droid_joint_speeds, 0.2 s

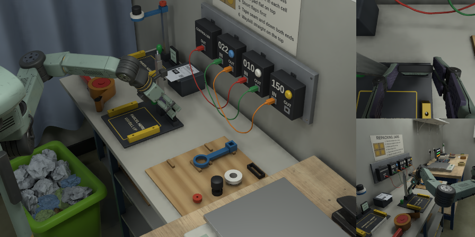R joints -45 95 80 119 109 75 -55, 763 -155 85, 53 -21 -82, -36 -93 0, 63. Torso joints 610. Camera -363 -1208 1165, 60 54 -60, 64 -77 -6

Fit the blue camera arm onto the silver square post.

[0.13, 0.20, -0.25, -0.15, -0.31, 0.18, 0.04, 0.47, 0.000]
